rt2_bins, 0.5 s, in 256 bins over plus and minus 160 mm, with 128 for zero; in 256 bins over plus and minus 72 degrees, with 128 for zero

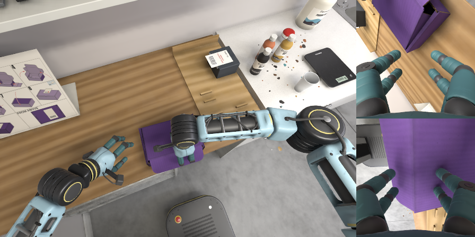R 445 13 1008, 2 0 -100, 100 -3 2, 65, tips 18 -41 131, 19 41 132, -19 41 132, -19 -40 131. L 499 209 1046, 41 -50 -76, -48 60 -65, 48, tips 18 32 131, 19 -32 131, -19 -33 131, -19 32 131. Base. Camera 316 75 1638, 36 -13 -92, -31 -95 1

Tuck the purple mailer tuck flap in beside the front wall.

0 141 128 161 129 142 128 95 128 127 128 128 127 128 128 129 127 128 128 127 103 115 102 128 128 128 145 128 128 128 128 128 128 128 128 128 128 128 128 128 128 128
